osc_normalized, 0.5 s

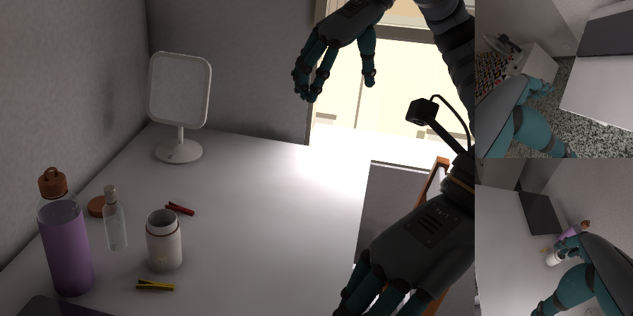R 258 -374 1132, 0 0 -100, 100 0 0, 96, tips 15 -12 123, 21 106 124, 4 106 125, -13 107 122, -28 104 102. L 438 -44 1052, 0 0 -100, -100 0 0, 96, tips 15 12 123, 21 -106 124, 4 -106 125, -13 -107 122, -28 -104 102. Camera 738 192 1452, -40 -75 -53, -89 46 1

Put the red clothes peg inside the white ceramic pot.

[0.005, 0.000, -0.004, 0.000, 0.000, 0.000, -0.48, 0.000, 0.000, 0.000, -0.034, 0.000, 0.000, 0.011, -0.384, -0.292, 0.014, -0.419, -0.319, 0.046, -0.415, -0.240, 0.005, 0.001, 0.004, 0.000, 0.000, 0.000, -1.00, 0.000, 0.000, 0.000, 0.000, 0.000, 0.000, 0.000, 0.000, 0.000, 0.000, 0.000, 0.000, 0.000, 0.000, 0.000]
